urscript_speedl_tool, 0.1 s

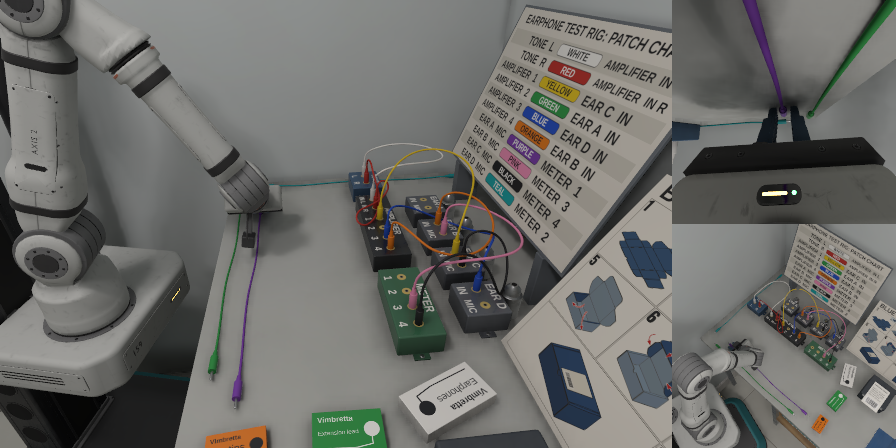R -178 466 817, -7 64 77, -100 1 -9, 18. Camera 1281, -1 53 85, 100 1 0

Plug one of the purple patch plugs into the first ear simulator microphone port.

speedl(in_tool([0.000, 0.000, 0.000, 0.00, 0.00, 0.00]), a=5)
rq_move(254)
